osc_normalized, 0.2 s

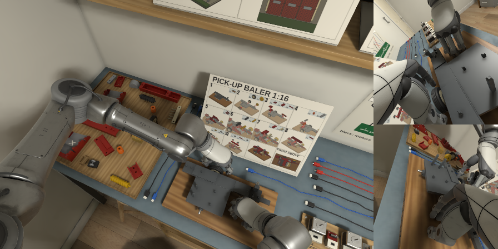R 488 -79 36, 0 -1 -100, 28 96 -1, 18, tips 16 33 133, 24 65 134, 6 69 134, -11 71 131. L 580 79 66, 3 1 -100, -29 96 0, 44, tips 12 -9 134, 16 -92 136, 7 -47 80, -11 -44 71. Base. Camera 274 -42 852, 42 35 -84, 61 -79 -2

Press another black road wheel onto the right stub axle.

[0.000, 0.000, 0.000, 0.000, 0.000, 0.000, 0.70, 0.000, 0.000, 0.000, 0.000, 0.000, 0.000, 0.000, 0.000, 0.000, 0.000, 0.000, 0.000, 0.004, 0.091, 0.133, -0.004, 0.019, 0.099, 0.12, -0.004, 0.007, 0.000, 0.000, -0.007, 0.000, 0.000, 0.000, 0.000, 0.000, 0.000, 0.000, 0.000, 0.000, 0.000]
